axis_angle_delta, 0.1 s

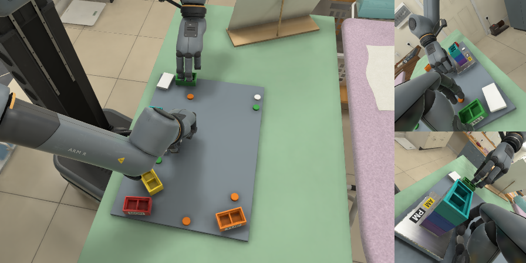R 538 -85 19, 8 1 -100, -25 97 -1, 5, tips 17 30 107, 25 59 109, 6 44 69, -13 40 61. L 444 102 67, 1 0 -100, -43 90 0, 49, tips 17 -14 123, 27 -79 125, 6 -80 124, -13 -40 66. Base. Camera 800 -404 674, -30 46 -83, 86 52 -2

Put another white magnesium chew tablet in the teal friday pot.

right position: -0.2 0.0 2.9; rotation: -0.72 0.70 0.00 1.4; gripper: 0.1; thumb: 0.0 0.3 0.0; index: 0.0 -0.3 0.0; middle: 0.0 0.0 -0.2; ring: 0.0 0.1 -0.1
left position: 0.0 0.0 0.0; gripper: 4.9; thumb: 0.0 0.0 0.0; index: 0.0 0.0 0.0; middle: 0.0 0.1 0.0; ring: 0.0 0.0 0.0
